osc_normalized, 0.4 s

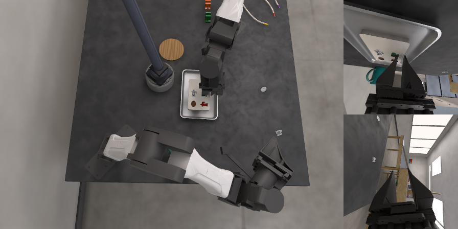R 424 32 124, 1 99 -14, -23 14 96, 34. L 168 72 22, 35 -41 -84, 77 63 1, 15. Camera 317 -287 927, -20 22 -95, 74 67 0

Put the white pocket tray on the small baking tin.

[0.000, 0.000, 0.000, 0.000, 0.000, 0.000, 0.09, -0.017, 0.043, 0.085, 0.028, 0.010, 0.003, 0.16]
